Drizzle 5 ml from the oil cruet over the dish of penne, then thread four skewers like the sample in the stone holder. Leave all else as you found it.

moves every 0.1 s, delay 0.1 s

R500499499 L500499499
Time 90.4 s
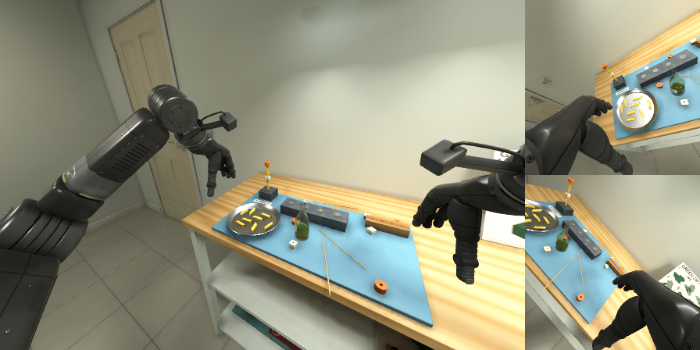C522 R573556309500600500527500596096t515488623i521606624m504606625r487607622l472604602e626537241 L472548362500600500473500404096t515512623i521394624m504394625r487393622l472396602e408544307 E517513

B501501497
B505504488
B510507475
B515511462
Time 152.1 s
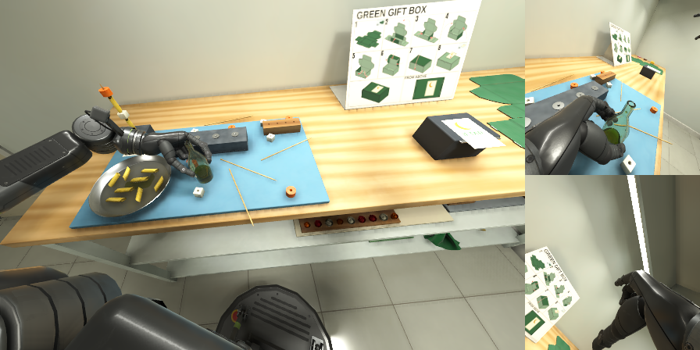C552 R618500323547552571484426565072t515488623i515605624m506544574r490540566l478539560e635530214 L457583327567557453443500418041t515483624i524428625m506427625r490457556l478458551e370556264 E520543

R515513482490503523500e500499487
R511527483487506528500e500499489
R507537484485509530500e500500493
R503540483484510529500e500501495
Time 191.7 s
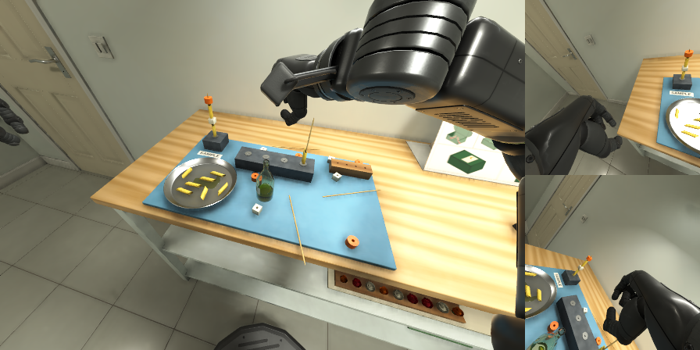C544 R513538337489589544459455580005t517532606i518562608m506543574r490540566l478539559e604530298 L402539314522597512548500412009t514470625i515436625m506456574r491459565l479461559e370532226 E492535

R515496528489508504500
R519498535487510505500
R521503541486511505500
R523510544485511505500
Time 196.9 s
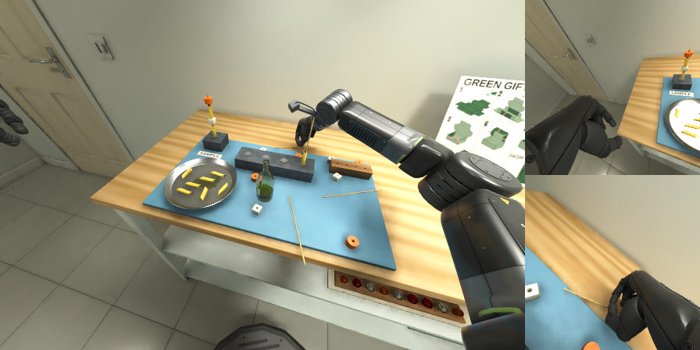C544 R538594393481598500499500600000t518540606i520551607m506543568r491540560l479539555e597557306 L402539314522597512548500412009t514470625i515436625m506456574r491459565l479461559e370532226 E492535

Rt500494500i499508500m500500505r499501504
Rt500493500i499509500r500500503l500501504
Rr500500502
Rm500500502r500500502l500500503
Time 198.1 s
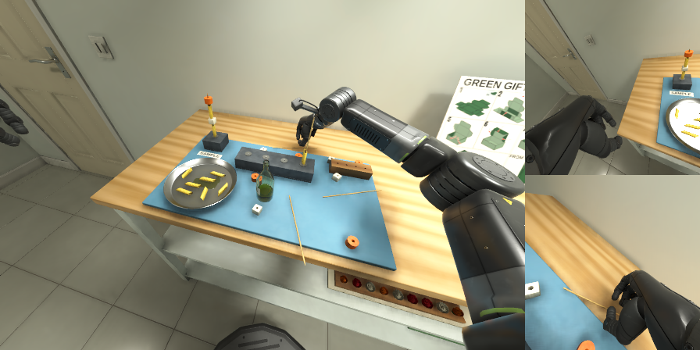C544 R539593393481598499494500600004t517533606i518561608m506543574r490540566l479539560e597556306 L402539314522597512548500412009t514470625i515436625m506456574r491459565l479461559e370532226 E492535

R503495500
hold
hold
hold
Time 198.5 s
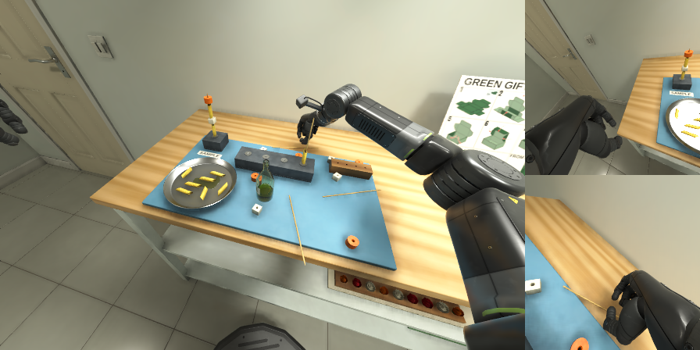C544 R540591393480598498489500599004t517533606i518561608m506543574r490540566l479539560e598555306 L402538314522597512548500412009t514470625i515436625m506456574r491459565l479461559e370532226 E492535

hold
hold
R500500499
hold
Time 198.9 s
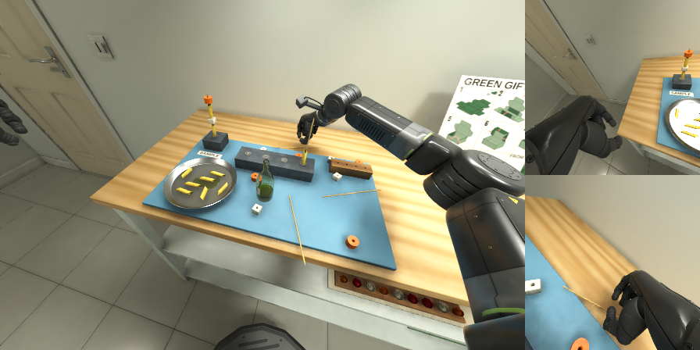C544 R540591393480598498489500599004t517533606i518561608m506543574r490540566l479539560e598555306 L402538314522597512548500412009t514470625i515436625m506456574r491459565l479461559e370532226 E492535

hold
hold
R499507498500499499500
R498514498
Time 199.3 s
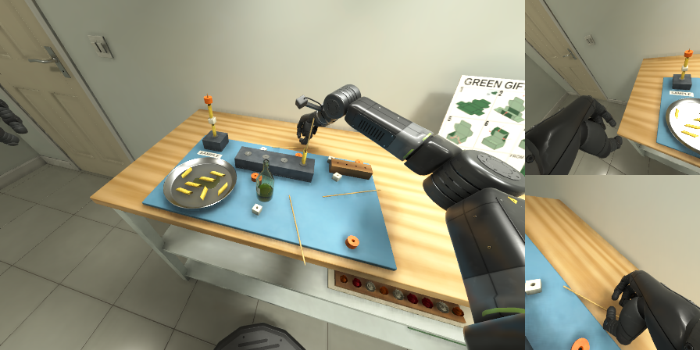C544 R540591393480598498489500599004t517533606i518561608m506543574r490540566l479539560e598555306 L402538314522597512548500412009t514470625i515436625m506456574r491459565l479461559e370532226 E492535

R497517498
R497516498
R498513499
R499510499
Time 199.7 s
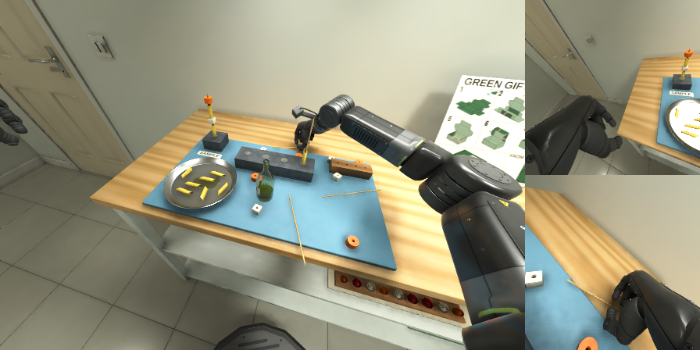C544 R538599392481598498488500599004t517533606i518561608m506543574r490540566l479539560e597558306 L402538314522597512548500412009t514470625i515436625m506456574r491459565l479461559e370532226 E492535

R500505499
Rt500500501
R500503499
hold
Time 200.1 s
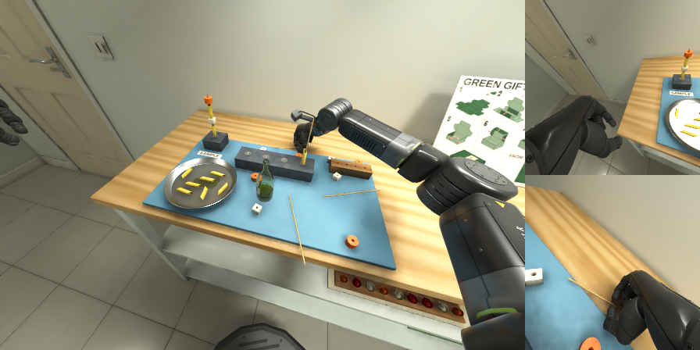C544 R538600393481598498488500599003t517533605i518561608m506543574r490540566l479539560e597559306 L402538314522597512548500412009t514470625i515436625m506456574r491459565l479461559e370532226 E492535

hold
Rt500504501i500495500
hold
hold
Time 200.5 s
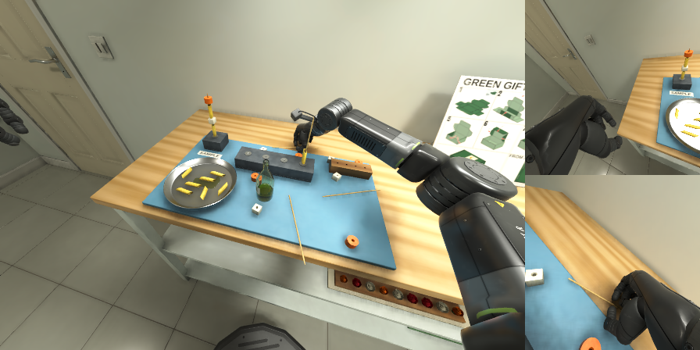C544 R538600393481598498488500599002t517534606i518559608m506543574r490540566l479539560e597559306 L402539314522597512548500412009t514470625i515436625m506456574r491459565l479461559e370532226 E492535

Ri501495500
Rt501503500i501495500
Ri501495500
Rt500503500i500497500
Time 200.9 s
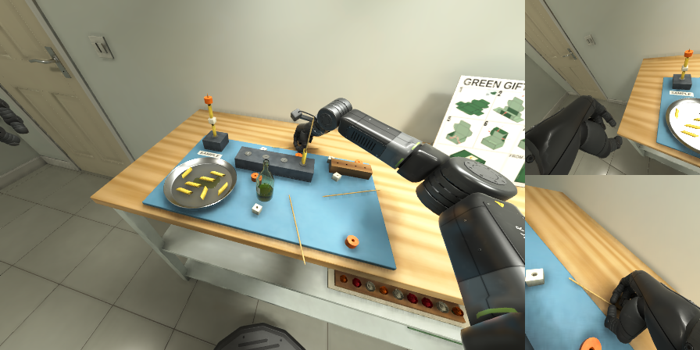C544 R538600393481598498488500599000t517537606i519553608m507543574r490540566l479539560e597559306 L402539314522597512548500412009t514470625i515436625m506456574r491459565l479461559e370532226 E492535

Rt501504500
R501500499t500505500
R501495499t500501499i500498499
R501488499t500502498i501496497m500500498r500500498l500500499
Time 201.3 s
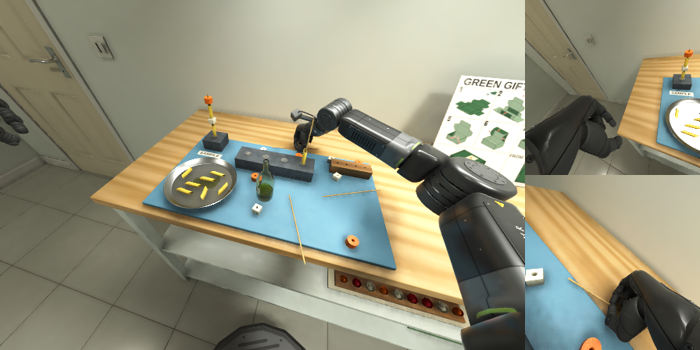C544 R538600393481598497488500599000t517539607i519552609m507543574r490540566l479539560e597559306 L402539314522597512548500412009t514470625i515436625m506456574r491459565l479461559e370532226 E492535

R501480499t500503497i501494496m500500497r500500497l500500497
R501481499t501504498i501495497m500500497l501500497
R501490499m500500497r500500497
Rm500500497r500500497l501501498
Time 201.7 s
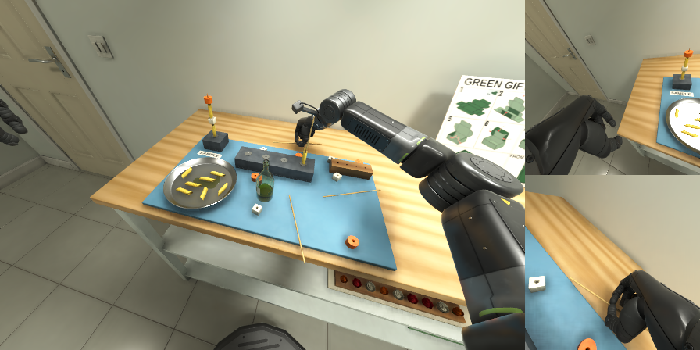C544 R538594392481598498488500599000t518538607i519551608m507543571r491540563l479539557e597557306 L402538314522597512548500412009t514470625i515436625m506456574r491459565l479461559e370532226 E492535

Rm500500497l500500498
Rm500500497r500500497l500500498
R500497498t500504498m500500497l500500498
R494488495502499497500
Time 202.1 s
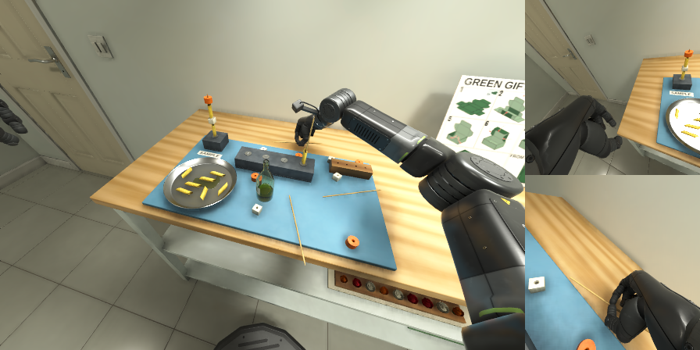C544 R538594392481598498488500599000t518538607i519551608m507543568r491540560l479539554e597557306 L402538314522597512548500412009t514470625i515436625m506456574r491459565l479461559e370532226 E492535

R487477492504497494500m500501498r499501498e495485503
R479466488505495491500m500501498l500501499
R474457486506494488500
R470455484507493486500
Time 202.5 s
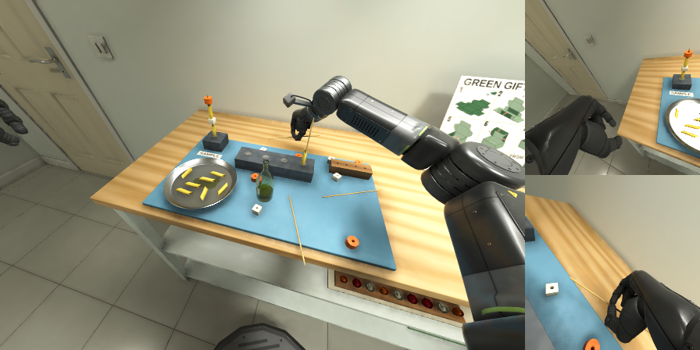C544 R532584389491600503483496598000t518538607i519551608m507544565r490540558l479540553e595552307 L402539314522597512548500412009t514470625i515436625m506456574r491459565l479461559e370532226 E492535

R470456484508492485500r500502499l500501499
R472461484509492484500
R474465484509491484500e480473503
R476472486509492484500
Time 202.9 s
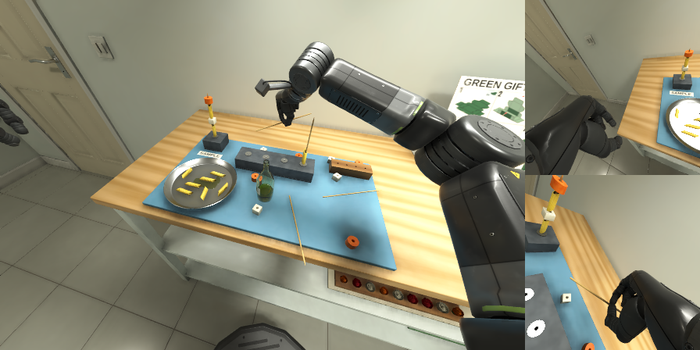C544 R520567383512598515470489595000t518538607i519551608m507544564r490542557l478542552e587541310 L402539314522597512548500412009t514470625i515436625m506456574r491459565l479461559e371532226 E492535

R479477487508492484500
R480483488508492484500
R483488489509492484500
R485493490509491484500
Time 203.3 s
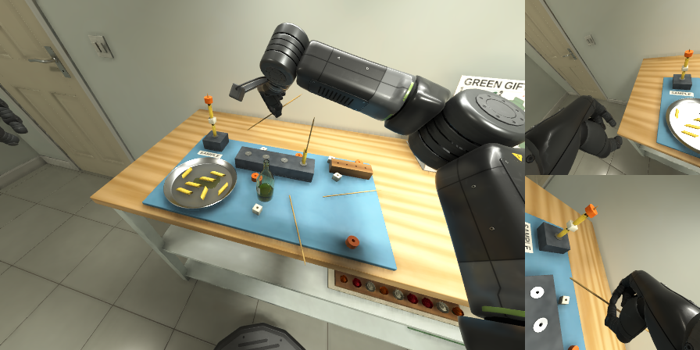C544 R512558379531590530456486589000t518538607i519551608m507544564r490542557l478542552e579532310 L402538314522597512548500412009t514470625i515436625m506456574r491459565l479461559e371532226 E492535

R487496491509491484500
R487499491509492484500
R488501491509492484500
R489502491508492484500e489494500
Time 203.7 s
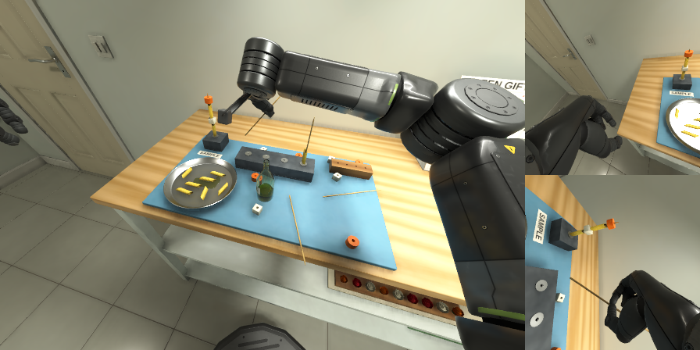C544 R506556376546576546443486581000t518538607i519551608m507544564r490542557l478542552e574529310 L402538314522597512548500412009t514470625i515436625m506456574r491459565l479461559e371532226 E492535

R490502492508492484500e488491499
R489502492509492484500
R489502492509492485500
R489503492509491484500
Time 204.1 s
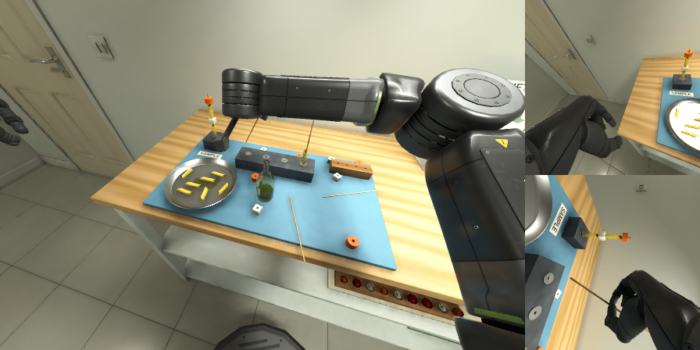C544 R502557373556557560431491572000t518538607i519551608m507544564r490542557l478542552e569526310 L402539314522597512548500412009t514470625i515436625m506456574r491459565l479461559e371532226 E492535

R490502492509491484500
R490502492509492484500
R490502492508492484500
R490502492508492485500
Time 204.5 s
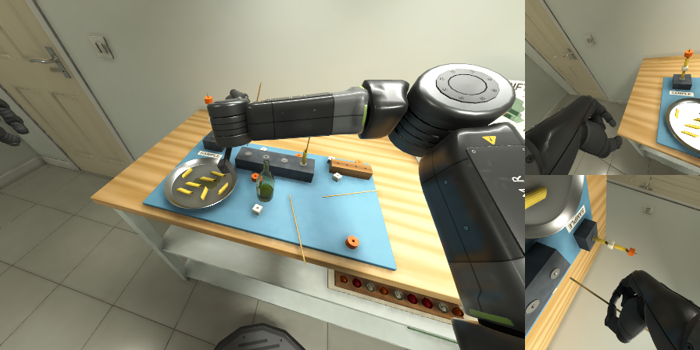C544 R497557371558535573422500562000t518538607i519551608m507544564r490542557l478542552e565525310 L402539314522597512548500412009t514470625i515436625m506456574r491459565l479461559e371532226 E492535

R491503493508493487500
R494509494506495490500e490499500
R497514496503497494500
R499510498501498497500
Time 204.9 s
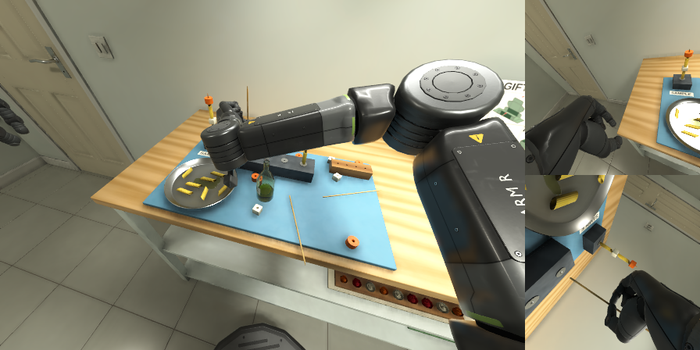C544 R493560369556517581417508555000t518538607i519551608m507544564r490542557l478542552e561524310 L402539314522597512548500412009t514470625i515436625m506456574r491459565l479461559e371532226 E492535

hold
hold
hold
hold
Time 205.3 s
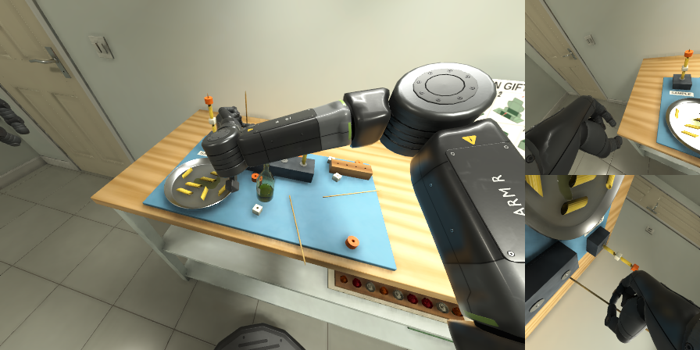C544 R493562369555516582417510554000t518538607i519551608m507544564r490542557l478542552e561525310 L402539314522597512548500412009t514470625i515436625m506456574r491459565l479461559e371532226 E492535

hold
hold
hold
R503500500500500501500
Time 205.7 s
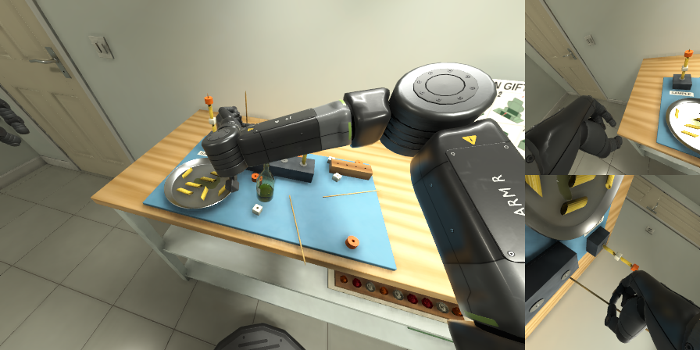C544 R493562369555516582417510554000t518538607i519551608m507544564r490542557l478542552e561525310 L402539314522597512548500412009t514470625i515436625m506456574r491459565l479461559e371532226 E492535

R503502500
R502503500
R501503499
R501503499
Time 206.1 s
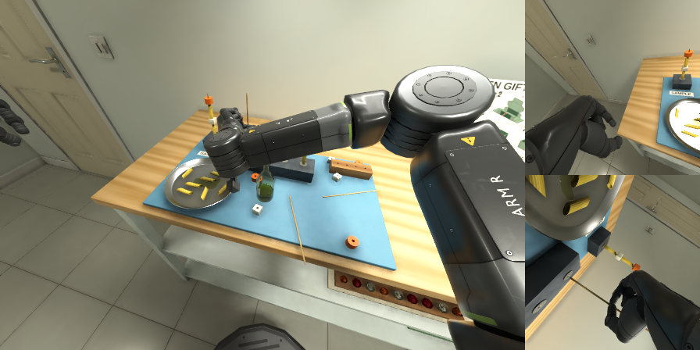C544 R493563369555517582417509554000t518538607i519551608m507544564r490542557l478542552e561526311 L402539314522597512548500412009t514470625i515436625m506456574r491459565l479461559e371532226 E492535

R501505499
R501507499
R501510499
R501513499
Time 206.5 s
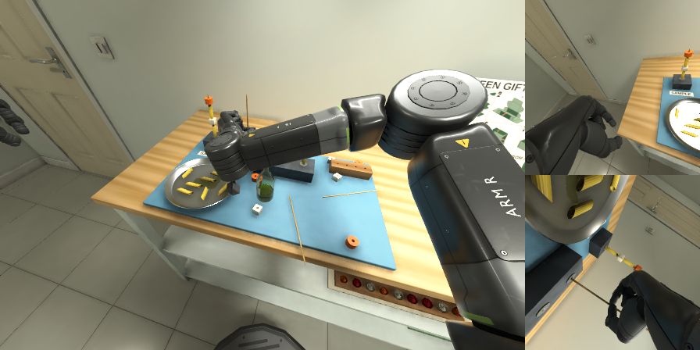C544 R493565369555516582417509554000t517538607i519551608m507544564r490542557l478542552e561527311 L402539314522597512548500412009t514470625i515436625m506456574r491459565l479461559e371532226 E492535

R502514499
R502510499
hold
hold
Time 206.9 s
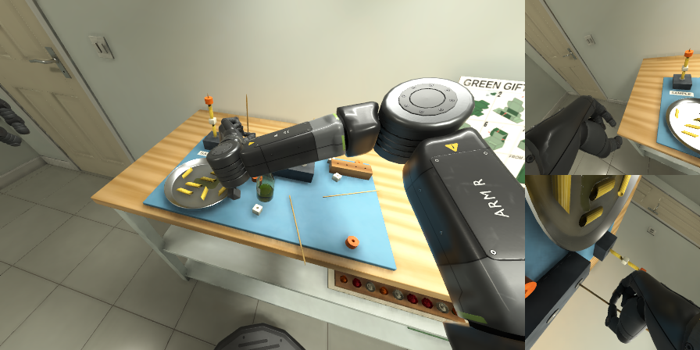C544 R493569369555516582417509554000t517538607i519551608m507544564r490542557l478542552e560530312 L402539314522597512548500412009t514470625i515436625m506456574r491459565l479461559e371532226 E492535

hold
R501500499t501503499i501496498 L509505503500503501500t501499500i500501500
R500499498t500501499i500499499 L517513507500507502500
R500499498t500499500i500501500 L526520511500511503500
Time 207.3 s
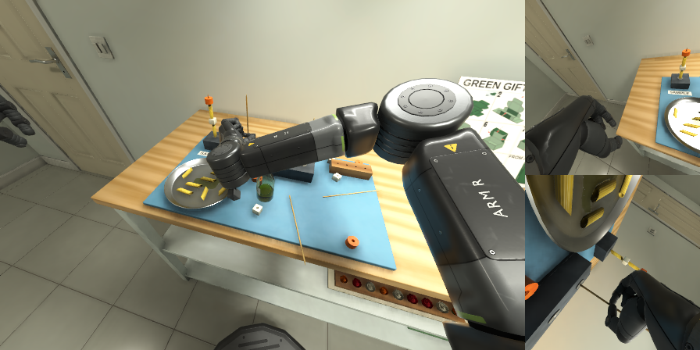C544 R493570369555517582417509554000t517538607i519551608m507544564r490542557l478542552e560530312 L404541315522597511545500411009t515470625i515437625m506456574r491459565l479461559e371532227 E492535

R500498497t500498500 L532525514500513504500
R497497493t500497500i500502500 L537529516500515505500m500500501
R494495488500501501500t501493501i499509500m500500502r500500502l501498502e490494498 L538530516500516505500
R496489481499502504500t501495500i499510500m500500506r500497504l500499503 L538531516500516504500
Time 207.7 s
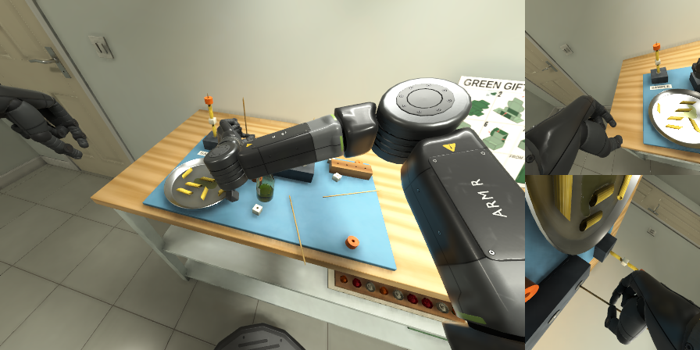C544 R492569367555517582417509555000t517535606i519553608m507544564r490542557l478542552e559530312 L417552321518598507527502404008t515470625i515437625m506456574r491459565l479461559e372532232 E492535

R502481477498504507500t501498500m500499507r500498506l501497504 L538531517500516504500
R518472482496506511500m499500506r500500504l500499505 L539531517500516504500e510496527
R532467489495509514500m499500504r500500504 L540531517500516505500
R540466493494510516500r500500502l500501503 L540531517500516505500
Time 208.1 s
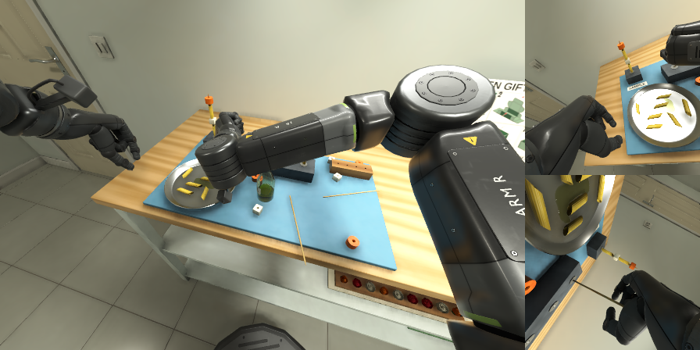C544 R496561359558527577420502560006t518532607i518562608m506544572r490541563l478539557e561525311 L433565328513599503504502400008t515470625i515437625m506456575r491459565l479461559e375530242 E492535

R538467494494510517500r500500502l501500502e535489491 L538531516500516504500
R535470495494510517500m500500501r500500502e531490490 L535529515500515504500
R531473495494510517500 L532526514500513504500
R528479496494510516500 L526521511500510503500
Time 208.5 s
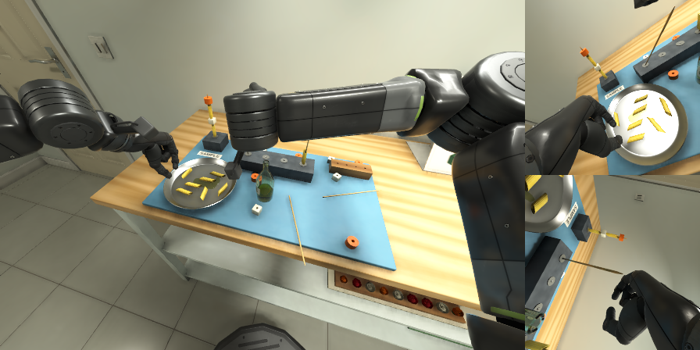C544 R511549357559548565430489571006t518532607i518562608m506544574r490540566l479539560e576521307 L447578335506600500481501402008t515470625i515437625m506456575r491459565l479461559e381531256 E492535

R525484497494510516500 L518514508500507502500
R521488497495510516500 L510507503501504501500
R518492497495510516500
R516494497494510516500
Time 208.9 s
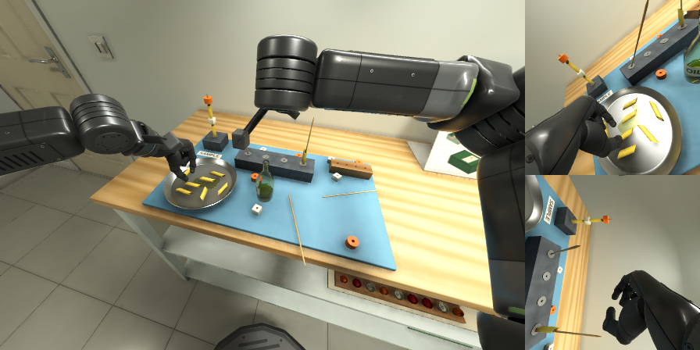C544 R520544355554566553445481581006t518532607i518562608m506544574r490540566l479539560e585522304 L454584338503600499472500404008t515470625i515437625m506456575r491459565l479461559e385532263 E492535

R515495498494510516500
R514496499494510516500
R514496499494510517500e511503496
R514496498494509517500
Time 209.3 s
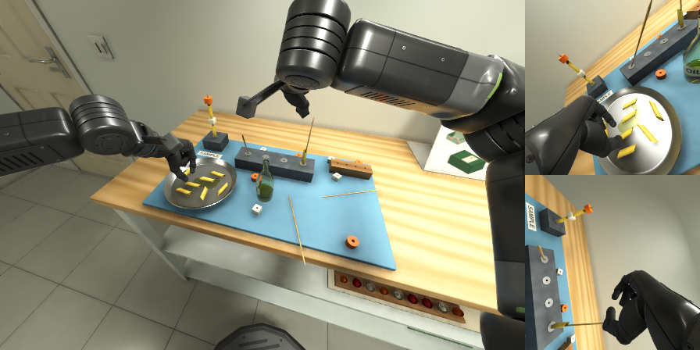C544 R525543355543582538462478590006t518532607i518562608m506544574r490540566l479539560e590524303 L453584338503600500472501404008t515470625i515437625m506456575r491459565l479461559e385532263 E492535

R515496498495509516500
R515497498495510516500
R515497498494510516500
R515496498494509516500
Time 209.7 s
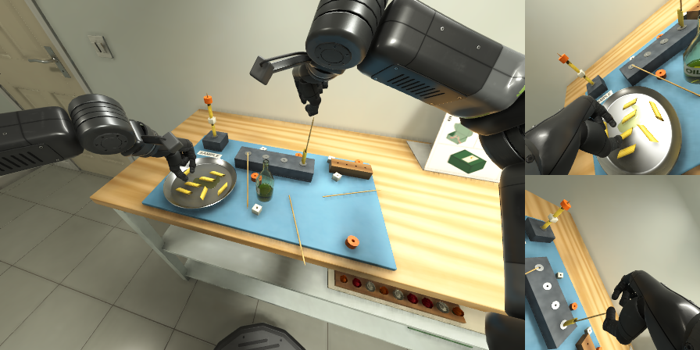C544 R531542354526593526481478596006t518532607i518562608m506544574r490540566l479539560e596526301 L453584338503600500473501404008t515470625i515437625m506456575r491459565l479461559e385532263 E492535

R515497498494510516500
R515497498494510517500
R515497498494510517500
R516497498494509516500e516506490
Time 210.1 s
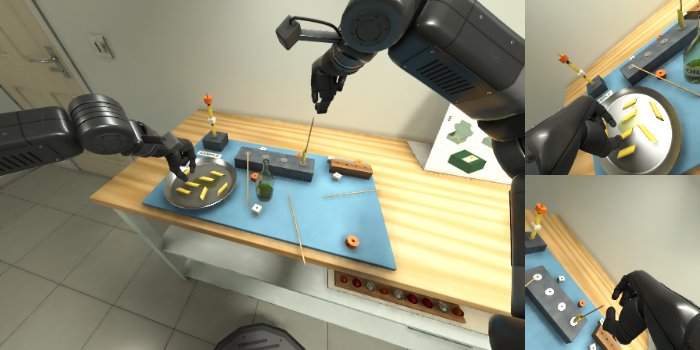C544 R536542353505599515499485599006t518532607i518562608m506544574r490540566l479539560e602530299 L453584338503600500473501404008t515470625i515437625m506456575r491459565l479461559e385532263 E492535

R515498498494509516500
R515497497495509516500
R514498497495509514500
R512498498496507511500
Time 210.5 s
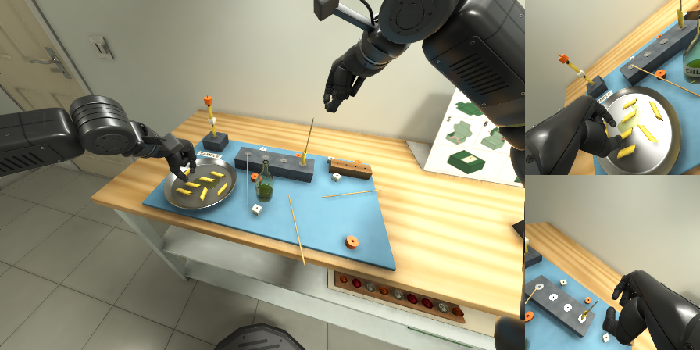C544 R542541352484598508515495599006t518532607i518562608m506544574r490540566l479539560e609533296 L453584338503600500473501404008t515470625i515437625m506456575r491459565l479461559e385532263 E492535

R508499498497505508500
R504498498498503505500
R501498499
hold
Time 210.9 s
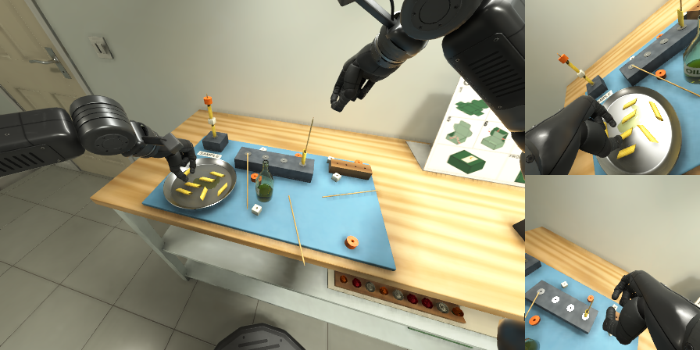C544 R544541352474596505521501598006t518532607i518562608m506544574r490540566l479539560e612535294 L453584338503600500473501404008t515470625i515437625m506456575r491459565l479461559e385532263 E492535

R500499499
hold
hold
hold
